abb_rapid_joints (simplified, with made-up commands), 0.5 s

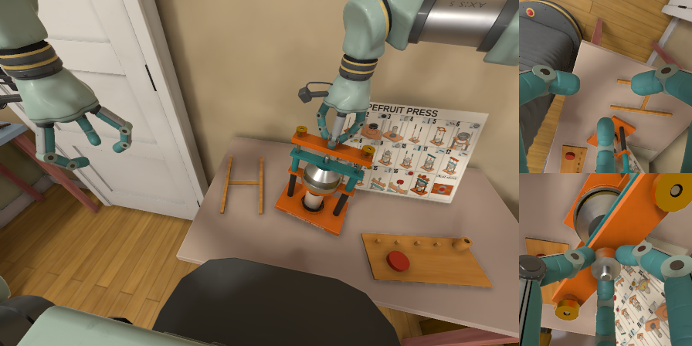R joints 115 19 -104 85 -100 105 -139, 526 -77 295, 1 0 -100, 98 -20 1, 23, tips 0 -19 145, 18 9 146, -17 10 145. L joints 131 73 -99 122 -117 139 49, 333 372 339, 1 0 -100, 64 77 0, 50, tips 0 33 133, 28 -16 134, -28 -16 134. Torso joints 327. Base. Camera 104 18 601, 67 13 -73, 20 -98 0
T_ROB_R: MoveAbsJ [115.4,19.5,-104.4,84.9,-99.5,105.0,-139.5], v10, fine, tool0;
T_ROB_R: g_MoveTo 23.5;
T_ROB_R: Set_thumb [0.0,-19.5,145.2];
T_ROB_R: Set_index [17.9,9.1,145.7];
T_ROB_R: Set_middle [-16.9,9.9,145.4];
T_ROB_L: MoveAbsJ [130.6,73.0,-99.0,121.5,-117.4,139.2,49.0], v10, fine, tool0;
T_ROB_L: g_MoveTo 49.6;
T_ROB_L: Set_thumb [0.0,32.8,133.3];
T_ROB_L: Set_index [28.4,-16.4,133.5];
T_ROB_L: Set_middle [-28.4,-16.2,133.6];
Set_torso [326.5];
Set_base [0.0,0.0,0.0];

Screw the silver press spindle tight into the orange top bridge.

T_ROB_R: MoveAbsJ [112.7,20.1,-100.0,85.0,-104.4,109.4,-65.7], v40, fine, tool0;
T_ROB_R: g_MoveTo 8.5;
T_ROB_R: Set_thumb [0.0,-9.0,140.5];
T_ROB_R: Set_index [3.2,1.6,138.4];
T_ROB_R: Set_middle [-2.6,1.9,138.2];
T_ROB_L: MoveAbsJ [130.6,73.0,-99.0,121.6,-117.3,139.2,49.0], v10, fine, tool0;
T_ROB_L: g_MoveTo 49.7;
T_ROB_L: Set_thumb [0.0,32.9,133.3];
T_ROB_L: Set_index [28.7,-16.4,133.6];
T_ROB_L: Set_middle [-28.0,-16.5,133.6];
Set_base [-0.1,0.2,0.0];
